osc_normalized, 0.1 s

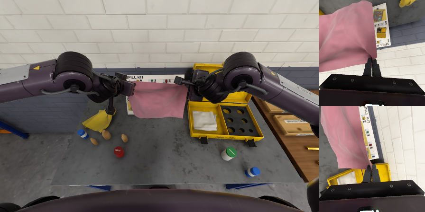R 550 -128 427, 79 12 -61, 62 -15 77, 2. L 549 137 428, 78 -13 -61, 27 95 15, 3. Base. Head 0 52. Camera 132 0 797, 62 0 -79, 0 -100 0

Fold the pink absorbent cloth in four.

[0.000, 0.000, 0.000, 0.000, 0.000, 0.000, 0.99, 0.000, 0.000, 0.000, 0.000, 0.000, 0.000, 0.91, 0.000, 0.000, 0.000, 0.000, 0.000]
